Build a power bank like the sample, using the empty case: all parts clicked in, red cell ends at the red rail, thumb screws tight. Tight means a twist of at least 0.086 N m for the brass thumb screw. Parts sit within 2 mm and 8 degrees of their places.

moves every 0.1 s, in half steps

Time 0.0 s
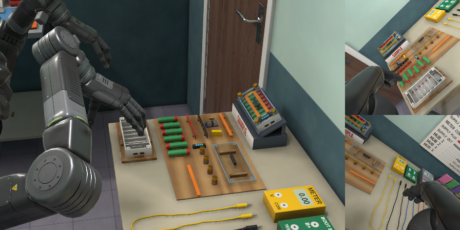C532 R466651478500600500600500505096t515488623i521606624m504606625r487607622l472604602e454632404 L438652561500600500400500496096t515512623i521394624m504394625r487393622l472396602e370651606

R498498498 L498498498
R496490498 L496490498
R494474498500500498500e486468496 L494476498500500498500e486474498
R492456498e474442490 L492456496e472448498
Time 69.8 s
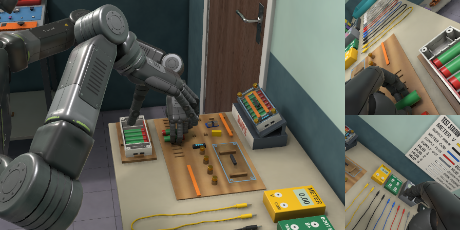C532 R494629452500600500598500519096t515488623i521606624m504606625r487607622l472604602e451616379 L501715562500600500482500598012t515465623i523438624m506438624r490460563l479461557e429643607

Lt503473488i498514495l500500498
Lt503476490i499513496m499512495r500500497l500500498
L498496498t502479492i499511497m498510496l500499498
L498494498t501482493i499509497m499508497r500499497l500499498
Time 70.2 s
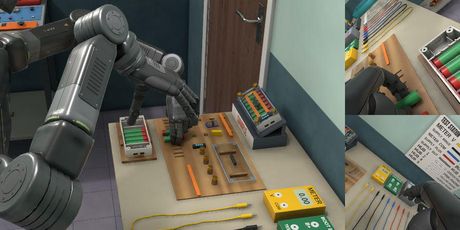C532 R493629452500600500598500519096t515488623i521606624m504606625r487607622l472604602e451616379 L501715562500600500482500598013t515466623i524438625m507438624r490460559l479460554e429643607

L496480500t501485495i499507498m499506498l500499498
L494460502t501488496i499506498m500505498l500499498
L476444510494500498500t501490497r499499499e472474522
L446440517488500498500i499505498l500499499
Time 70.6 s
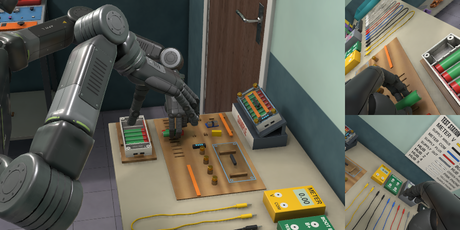C532 R494629452500600500598500519096t515488623i521606624m504606625r487607622l472604602e451616379 L500710562501600500482500598014t515466624i524438625m506437625r490459557l478459552e427640609

L420452529482500496500t501488496i499506498r500499499
L401472537478500496500t501486495i499507498m499506497r500499499
L395490538476500496500t501483494i499508497m499508497r500499499
L393500538476500498500t502482494i499509497e387516544
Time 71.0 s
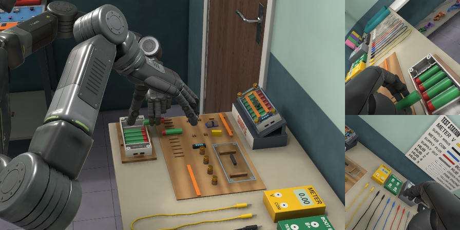C532 R493629452500600500598500519096t515488623i521606624m504606625r487607622l472604602e451616379 L485702568504599488482513598013t515466623i524438625m506438624r490458556l478458551e408641620

L410508531478500498500t502481493i498510497m500509497e406512531
L436518521484500498500t502480493m500510496
L466518510
L486510502t502481493i499510497m500509496
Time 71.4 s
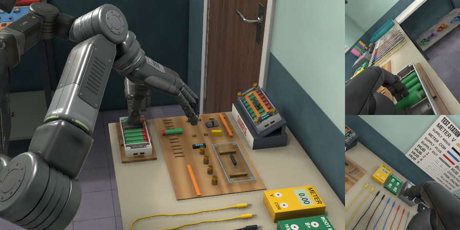C532 R493629452500600500598500519096t515488623i521606624m504606625r487607622l472604602e451616379 L469705573506597475482525595013t515466624i523438625m506438624r490457556l478458551e394643625

L496502500t501483494i499509497m500508497
Lt501484495
Lt501486495i499508497m499507497
L500498498498500500500t501487496i499507498
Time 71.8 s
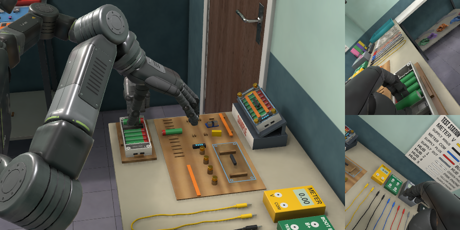C532 R493629452500600500598500519096t515488623i521606624m504606625r487607622l472604602e452616379 L469706573505597475482525595013t515466624i523438625m506438625r490457556l478458551e394643625

L498504498490502498500t501487496i500506499m499506498
L498508500484504496500
L498512500488502496500i499506498
L498510500t501489497m500505498
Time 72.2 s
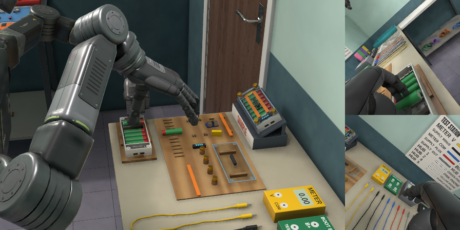C532 R493629452500600500598500519096t515488623i521606624m504606625r487607622l472604602e452616379 L469707573507595469484532593014t515466624i524438625m506438625r490457556l478458551e394645624

L498510498t501491497i499504498
L498506498m500504499
L498504498m500504498
L498504498t501487496i499506498m500506497
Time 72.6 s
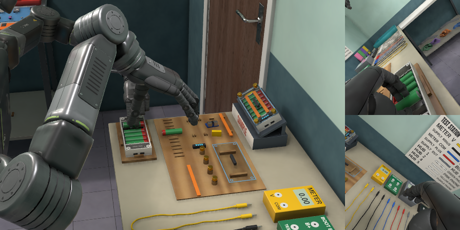C532 R493629452500600500598500519096t515488623i521606624m504606625r487607622l472604602e452616379 L469709573507594468484533593014t515467624i523438625m506438625r490457556l478458551e394646624

Lt501483495i499508498m500508497
Lt502481493i499509497m500509496
Lt502480493i499509497
Lt502482493
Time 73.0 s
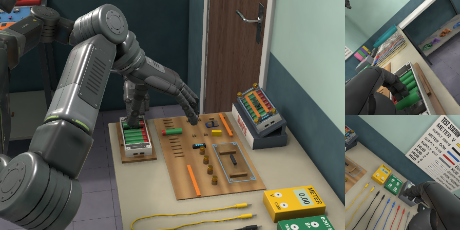C532 R493629452500600500598500519096t515488623i521606624m504606625r487607622l472604602e452616379 L469709573507594468484533593013t515466624i523439625m507438624r490457556l478458551e394646624

Lt502482494i499508498m499508497
Lt501491498i499504499m499504499
Lt500500501i500501500m501500500
Lt500501500i500499500m501499500
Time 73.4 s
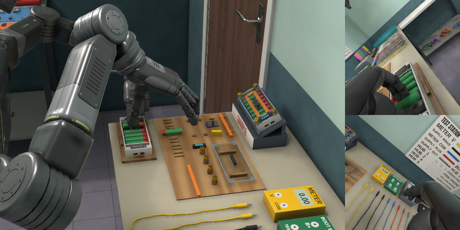C532 R493629452500600500598500519096t515488623i521606624m504606625r487607622l472604602e452616379 L469709573507595468484533593014t515467624i523438625m506438625r490457556l478458551e394646624

Lt500501500i500498500m500498500
Lt500501499
hold
L500496496504500502500
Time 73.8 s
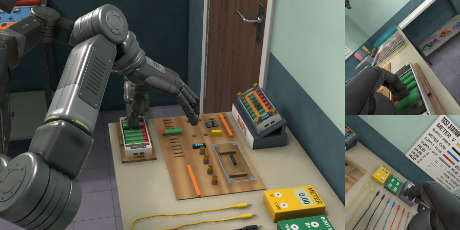C532 R493629452500600500598500519096t515488623i521606624m504606625r487607622l472604602e451616379 L469709573507594468484533593018t515468623i523436625m507436625r490457556l478458551e394646624

L500486494512502504500
L500478484522502506500m500501499
L502478474530502508500t500502501m500501500r500501502l500501502
L504486472528500506500i500499500m500499501r500501504
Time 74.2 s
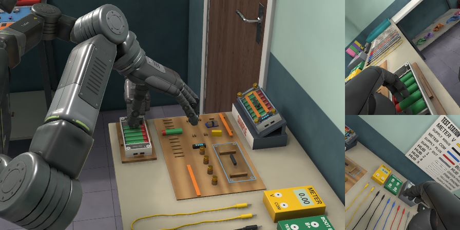C532 R493629452500600500598500519096t515488623i521606624m504606625r487607622l472604602e451616379 L469707571503598480484520597018t514469624i523436625m506436624r490458556l478458552e396643624

L504494478518500502500r500503505l501502505
L500502488t501501500r500501506l500501504
L498506494l500500503
L498506498r500499503l500500502e506496498
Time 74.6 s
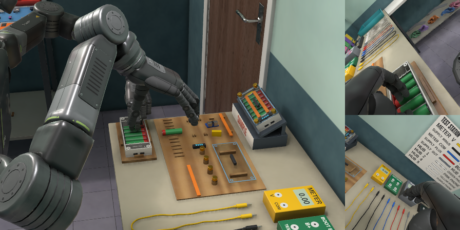C532 R493629452500600500598500519096t515488623i521606624m504606625r487607622l472604602e452616379 L469707568502599488484512598021t515471624i523435625m506435625r490460563l478460557e398642623

L498504498r500500502
L498504498r500500502l501500501
Ll501500501
Lt499501501
Ll500501501
hold
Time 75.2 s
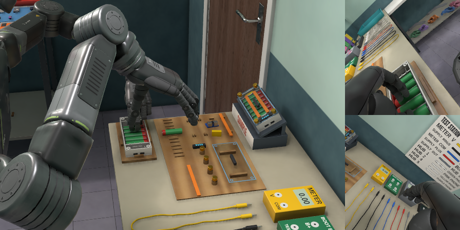C532 R493629452500600500598500519096t515488623i521606624m504606625r487607622l472604602e451616379 L469707568502599488484512598021t515471625i523435625m506435625r490459566l479461559e399641623

L500502500
L514488500500500500500
L534472502502498500500
L570468507508498502500t499501500
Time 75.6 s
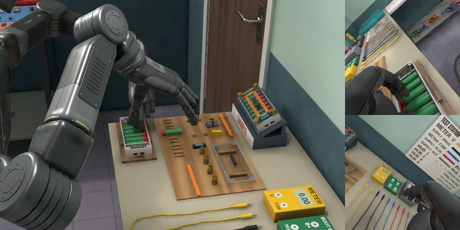C532 R493629452500600500598500519096t515488623i521606624m504606625r487607622l472604602e451616379 L472705568502599489483511598022t515472625i523435625m506435625r490459566l478461559e401640623

L600480509512498502500e589486465
L618496510514498502500e611490450
L614510510514498502500t500499500e605498444
L582526507e579510453
